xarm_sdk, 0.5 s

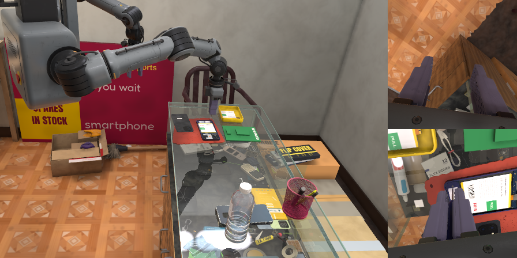R 643 -181 1024, 0 0 -100, -42 -91 0, 9. L 474 253 1061, 0 -1 -100, 100 0 0, 50. Base. Camera -258 -1244 1723, 52 69 -50, 82 -56 9
right.set_servo_cartesian([643.4, -180.9, 1024.0, 179.8, 0.1, -24.7])
right.set_gripper_position(81)
left.set_servo_cartesian([474.2, 252.5, 1061.0, -180.0, 0.4, 90.1])
left.set_gripper_position(453)
base.move(0.0, 0.0, 0.0)

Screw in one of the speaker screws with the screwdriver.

right.set_servo_cartesian([643.3, -177.9, 1024.4, 179.8, 0.0, 43.2])
right.set_gripper_position(0)
left.set_servo_cartesian([474.2, 252.6, 1061.3, -180.0, 0.4, 90.1])
base.move(-0.1, 0.0, 0.0)
